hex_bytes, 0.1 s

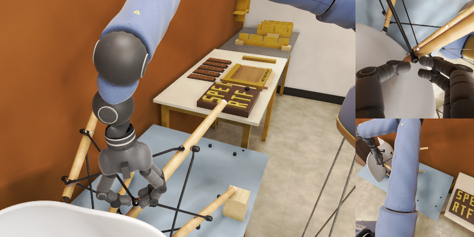R -100 510 466, 7 100 2, 98 -8 17, 15, tips 0 -19 158, 15 18 160, -15 18 160. Base. Camera 889, 0 51 86, 100 0 0

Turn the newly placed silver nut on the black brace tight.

8098078017FC80C801EF580080C7F98007F27FA8007F27FA800800800
